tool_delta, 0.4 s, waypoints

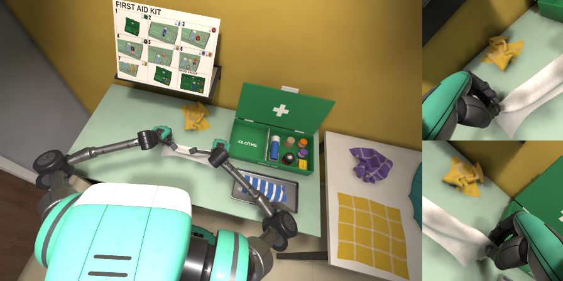R 69 893 422, 0 100 0, 18 0 98, 0, tips 16 43 122, 20 57 124, 4 56 125, -12 52 122, -28 54 110. L -164 892 478, 0 100 0, -28 0 -96, 0, tips 17 -43 122, 21 -57 126, 4 -52 124, -13 -50 121, -27 -51 109. Base. Camera 1019, 5 87 48, 100 -5 0

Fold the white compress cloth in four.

R506539495500500500500t502516493i500490496m500494497r500500500l500500500 L490464495500500500500t501482491i499515494m501504498r500500500l500500500
